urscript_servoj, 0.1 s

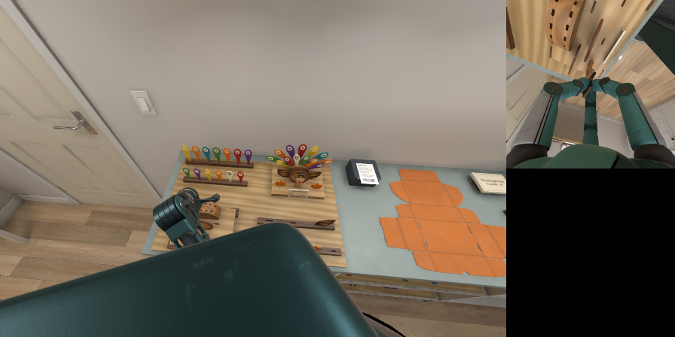R joints -116 14 114 -24 -92 -131, -87 400 186, -21 11 -97, -45 -89 0, 0, tips 0 -11 152, 5 3 149, -6 3 150. Torso joints 813. Base. Head 73 54. Camera 51 71 849, 17 57 -80, 96 -29 0
servoj([-2.0202, 0.2530, 1.9834, -0.4153, -1.6104, -2.2897])
rq_move(255)
set_thumb([0.000, -0.011, 0.152])
set_index([0.005, 0.003, 0.149])
set_middle([-0.006, 0.003, 0.150])
set_torso([0.813])
set_base([0.000, 0.000, 0.0000])
set_head([1.2804, 0.9351])

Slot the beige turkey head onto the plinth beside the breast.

servoj([-2.0731, 0.2422, 1.9481, -0.4890, -1.5968, -2.4604])
rq_move(197)
set_thumb([0.002, 0.022, 0.127])
set_index([-0.025, -0.019, 0.116])
set_middle([0.016, -0.016, 0.130])
